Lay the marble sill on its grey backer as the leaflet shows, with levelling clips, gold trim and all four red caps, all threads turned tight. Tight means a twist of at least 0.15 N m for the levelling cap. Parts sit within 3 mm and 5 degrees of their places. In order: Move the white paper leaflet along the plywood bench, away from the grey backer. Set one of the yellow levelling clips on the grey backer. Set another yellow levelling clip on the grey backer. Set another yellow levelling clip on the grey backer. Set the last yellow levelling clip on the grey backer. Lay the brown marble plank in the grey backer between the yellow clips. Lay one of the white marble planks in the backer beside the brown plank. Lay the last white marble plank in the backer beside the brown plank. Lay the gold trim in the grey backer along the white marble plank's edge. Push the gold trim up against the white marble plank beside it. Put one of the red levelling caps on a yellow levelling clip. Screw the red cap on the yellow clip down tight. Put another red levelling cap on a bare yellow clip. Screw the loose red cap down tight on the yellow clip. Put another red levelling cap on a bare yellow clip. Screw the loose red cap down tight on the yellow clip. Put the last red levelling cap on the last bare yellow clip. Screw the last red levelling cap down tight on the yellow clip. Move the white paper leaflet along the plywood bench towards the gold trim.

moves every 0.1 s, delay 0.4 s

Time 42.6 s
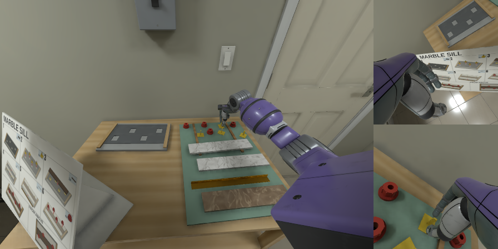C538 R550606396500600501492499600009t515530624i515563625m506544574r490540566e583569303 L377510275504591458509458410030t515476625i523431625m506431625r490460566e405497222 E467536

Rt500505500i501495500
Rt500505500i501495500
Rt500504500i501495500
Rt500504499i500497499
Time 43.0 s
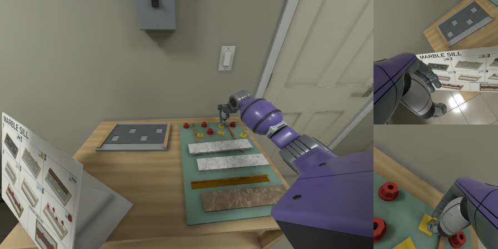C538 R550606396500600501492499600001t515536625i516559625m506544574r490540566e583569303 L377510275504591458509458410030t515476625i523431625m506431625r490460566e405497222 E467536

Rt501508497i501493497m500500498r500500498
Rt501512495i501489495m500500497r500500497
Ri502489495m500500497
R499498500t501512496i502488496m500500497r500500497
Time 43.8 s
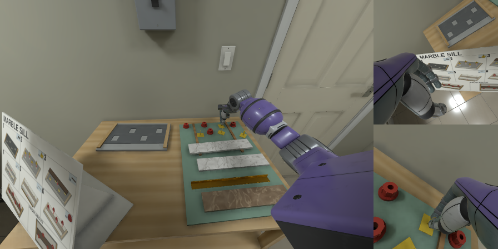C538 R550606396500600501492499600000t515541624i516554625m506544571r490540564e583568303 L377510275504591458509458410030t515476625i523431625m506431625r490460566e405497222 E467536

R501474500t502512496m500500497r500501497
R500479500
R500490500m500500497r500501498
hold
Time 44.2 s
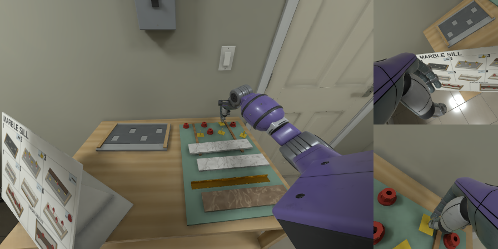C538 R550600396500600500492500600000t515542624i516554625m506544567r490540560e583567305 L377510275504591458509458410030t515476625i523431625m506431625r490460566e405497222 E467536

hold
Rm500501499r500501499
R491500498500500501500
R475499493
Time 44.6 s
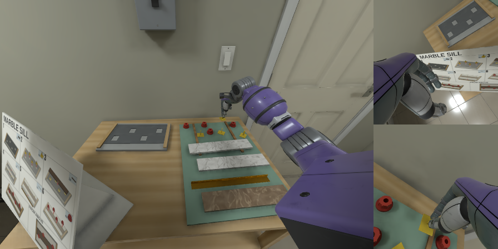C538 R550593396500600500492500600000t515542624i516554625m506544564r490541557e583564306 L377510275504591458509458410030t515476625i523431625m506431625r490460566e405497222 E467536

R459499489501501501500
R448498487502503501500
R442498485502503501500
R440497484502502501500
R442497484502502501500
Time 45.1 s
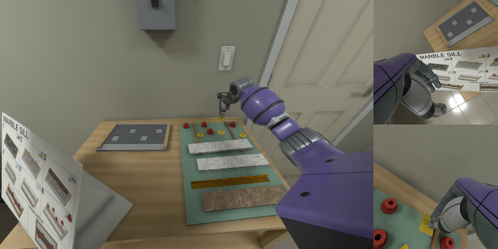C538 R545593394499600500492500600000t515542624i516554625m506545563r490542556e581565306 L377510275504591458509458410030t515476625i523431625m506431625r490460566e405497222 E467536

R442498484502503502500
R439498484502503502500
R441498485502502501500e461504506
R440498484502502501500e459501505
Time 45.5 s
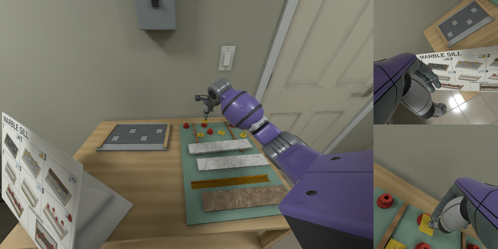C538 R521592388498600503496497600000t515542624i516554625m506545563r490542556e571570309 L377510275504591458509458410030t515476625i523431625m506431625r490460566e405497222 E467536

R442498484502502501500
R442497484502502501500
R441498484502503501500
R440497484503503501500
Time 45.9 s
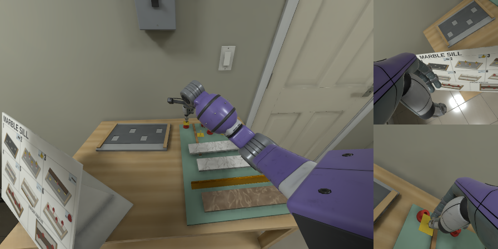C538 R496591380496600506500494600000t515542624i516554625m506545563r490542556e554573311 L377510275504591458509458410030t515476625i523431625m506431625r490460566e405497222 E467536

R441498484503502501500
R446503486502502501500
R454512488502502501500
R469521491
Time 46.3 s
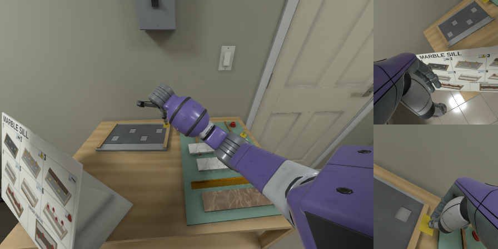C538 R471590373495599509504491600000t515542624i516554625m506545563r490542556e534573310 L377510275504591458509458410030t515476625i523431625m506431625r490460566e405497222 E467536

R485528495e493505493
R497524499
R501512501500500501500
hold
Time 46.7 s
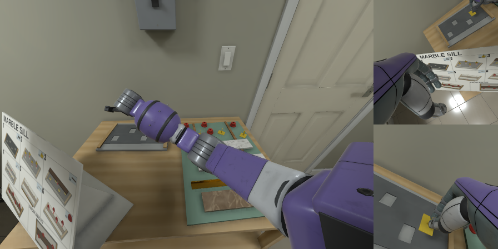C538 R448591367494599513507488599000t515542624i516554625m506545563r490542556e515570306 L377510275504591458509458410030t515476625i523431625m506431625r490460566e405497222 E467536

R500500500
hold
R500504500501501500500
R501509501504502500500t503512496r500501500
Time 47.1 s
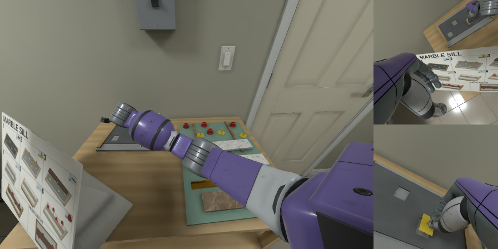C538 R443600365494599513507487599000t515542624i516554625m506545563r490542556e513572303 L377510275504591458509458410030t515476625i523431625m506431625r490460566e405497222 E467536

R501511501504502501500
R501509500
R501505499501500500500
R502503498
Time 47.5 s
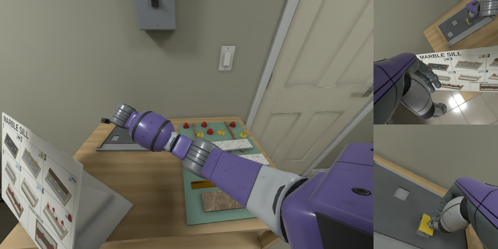C538 R444601365493599514508487599000t515542624i516554625m506545563r490542556e513572303 L377510275504591458509458410030t515476625i523431625m506431625r490460566e405497222 E467536

R501502499498500498500
R499501501495500496500
R498502503493500495500
R497503503493500494500
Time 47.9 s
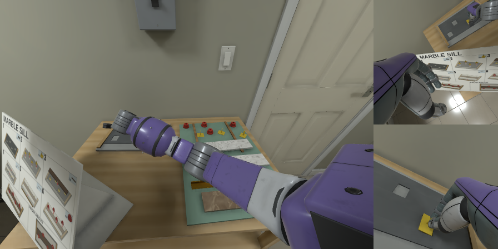C538 R444605365493598518510483598000t515542625i516554625m506545563r490543556e514575302 L377510275504591458509458410030t515476625i523431625m506431625r490460566e405497222 E467536

R497503503494500495500
R497503502495500496500
R498503502
R499503502499500499500
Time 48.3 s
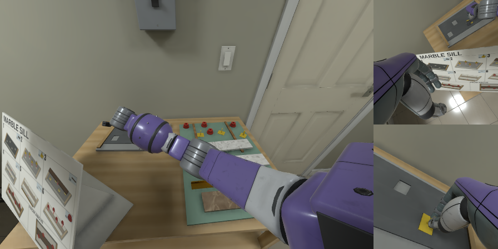C538 R444605366499599511509489599000t516542624i516555626m506545563r490543556e511572302 L377510275504591458509458410030t515476625i523431625m506431625r490460566e405497222 E467536

hold
hold
Rt502509497i501492497
Rt501503499i501497499
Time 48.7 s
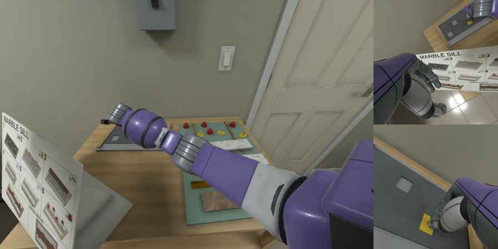C538 R443606367504600505509494599000t515542624i516555625m506545563r490543556e505566302 L377510275504591458509458410030t515476625i523431625m506431625r490460566e405497222 E467536

Rt500499500i500501500
R500502500t500499500i500501500
Rt500499500i499502500
Rt500498500i499502500
Rt500493500i499506500m500500502r500499501
Rt500490500i499509500m500501504r500499505
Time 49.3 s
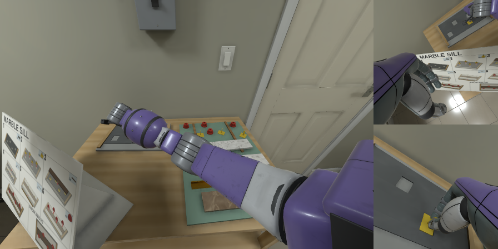C538 R443606367504600505509495599000t515540625i517556626m506545563r490543556e505566302 L377510275504591458509458410030t515476625i523431625m506431625r490460566e405497222 E467536

Ri499506500m500499505r500497507
Rm500498507r500498507
Rr500499505
Rm500499504r500500503
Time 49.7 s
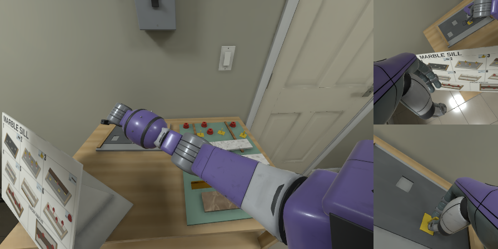C538 R443606367504600505509495599001t515536625i516559625m506545564r490543557e505566302 L377510275504591458509458410030t515476625i523431625m506431625r490460566e405497222 E467536

R500498500m500500502
R500488500m500500502
R501477500m500500502
R509471501500501500500
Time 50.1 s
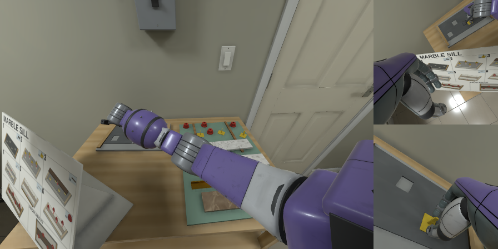C538 R443606367504600505509495599009t514530625i515564625m506543571r490540565e505566302 L377510275504591458509458410030t515476625i523431625m506431625r490460566e405497222 E467536

R520473501499502500500
R538484502499504500500
R554496503499507500500e544519511
R564502503499508500500e551520510
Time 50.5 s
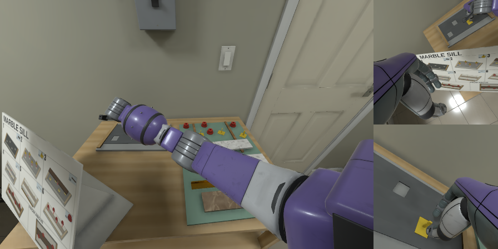C538 R443601367504600505509494599009t515529625i515564625m507543573r490540566e505565303 L377510275504591458509458410030t515476625i523431625m506431625r490460566e405497222 E467536

R565502503499508501500
R563502503499507501500
R562503502499507500500
R562502503499508500500
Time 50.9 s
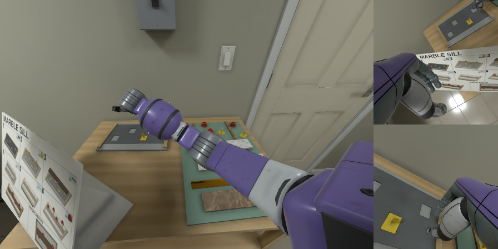C538 R462593368504600504516495599009t515529625i515564625m507543574r490540566e517569307 L377510275504591458509458410030t515476625i523431625m506431625r490460566e405497222 E467536

R565502503499508500500
R563502503499507500500e548502495
R562502503499507500500e547499493
R562502503499508500500e544498490
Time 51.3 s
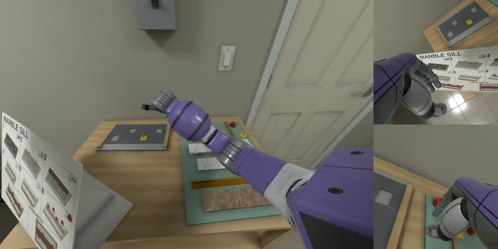C538 R489594369503600503527496596009t515529625i515564625m507543574r490540566e539576309 L377510275504591458509458410030t515476625i523431625m506431625r490460566e405497222 E467536

R561502503499508500500e543496488
R561501503499508501500
R561501503499507501500
R563502503500507500500
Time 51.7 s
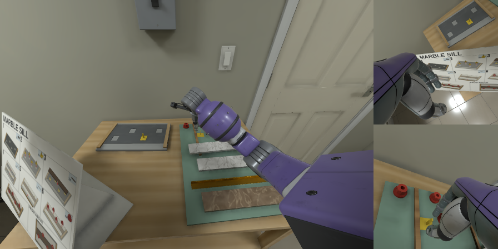C538 R516595371502600502537497593009t515529625i515564625m507543574r490540566e560578307 L377510275504591458509458410030t515476625i523431625m506431625r490460566e405497222 E467536

R563502503500508500500
R562501502500508500500
R559501502500507500500
R550501502500506500500
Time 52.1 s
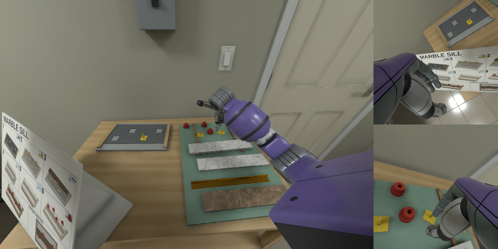C538 R543596373501600501547499588009t515529625i515564625m507543574r490540566e578576301 L377510275504591458509458410030t515476625i523431625m506431625r490460566e405497222 E467536

R540501502499505500500
R521501501
R507500500500501500500
R501500500
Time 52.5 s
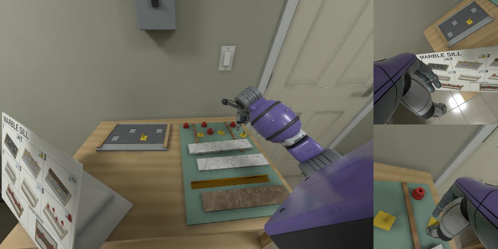C538 R569596375500600500557499582009t515529625i515564625m507543574r490540566e592572294 L377510275504591458509458410030t515476625i523431625m506431625r490460566e405497222 E467536

hold
R499502500
R497511501
R495521502500499499500
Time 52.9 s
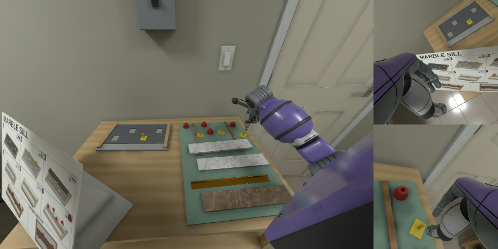C538 R577597375500600500559500580009t515529625i515564625m507543574r490540566e596571291 L377510275504591458509458410030t515476625i523431625m506431625r490460566e405497222 E467536

R497523502
R499519500
R500511500
hold
